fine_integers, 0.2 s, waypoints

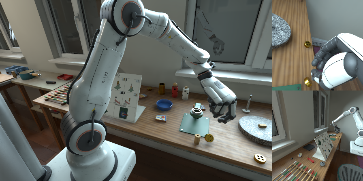R 482 -397 948, 0 0 -100, -50 -86 1, 8, tips 23 57 172, 32 86 176, 9 86 175, -14 60 79, -31 59 72. Base. Camera -170 -321 1397, 78 42 -46, 44 -90 -7
48216,-39750,94753,30278,-8195,-44,758,2335,5705,17221,3242,8559,17607,891,8626,17531,-1407,6006,7947,-3125,5946,7186,0,0,0

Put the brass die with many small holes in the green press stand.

50595,-35928,95819,30634,-7165,-79,2578,2129,4146,17639,3345,9085,17812,891,9151,17738,-1405,5704,8948,-3025,5646,8086,-1,-1,-1
